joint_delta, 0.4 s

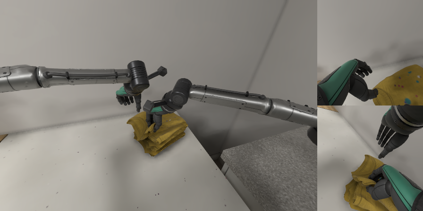R joints 102 35 -90 101 76 -59 34, 538 0 925, -9 2 -100, 80 59 -5, 1, tips 17 44 121, 21 60 124, 4 59 124, -12 58 122, -28 59 109. L joints 120 25 -106 93 61 -86 108, 623 87 992, 20 -2 -98, -79 -59 -15, 49, tips 15 -15 125, 21 -79 125, 4 -79 126, -12 -79 122, -28 -82 109. Torso joints 202. Base. Head -2 22. Camera 172 -3 1271, 85 -3 -53, -3 -100 1

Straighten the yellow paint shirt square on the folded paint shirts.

R500501500501500500499503t498495502i500498500m500498500r500497500l501498500 L500500500500500500500501t500500500i500501500m500501500r500500500l500501500 B500500500
